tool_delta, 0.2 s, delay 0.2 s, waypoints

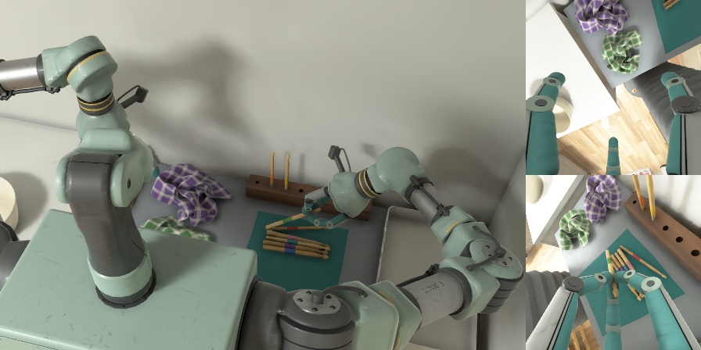R 108 1073 813, -64 75 14, 76 64 9, 5, tips 0 -10 146, 9 5 146, -9 5 146. L -279 889 787, 0 100 0, 97 0 -24, 142, tips 0 82 147, 71 -41 147, -71 -41 147. Camera 1205, 0 76 65, 100 0 0

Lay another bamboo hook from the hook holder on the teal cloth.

R483526515519506528495t500505498i493497496m508496496 L500500500500500500500
